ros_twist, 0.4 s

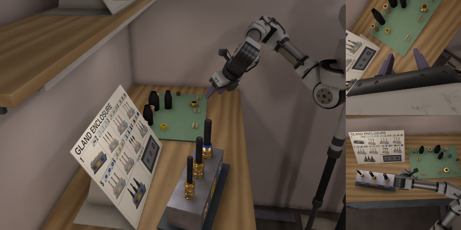R 668 102 226, 46 -35 -81, -62 -78 -1, 53. Base. Camera 563 1127 708, 22 -84 -49, -97 -24 -1

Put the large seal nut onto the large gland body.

twist: {linear: {x: 0.061, y: -0.218, z: -0.031}, angular: {x: 0.01, y: 0.00, z: 0.00}}
gripper: {position: 0.053}
cmd_vel: {linear: {x: 0.000, y: 0.000}, angular: {z: 0.000}}
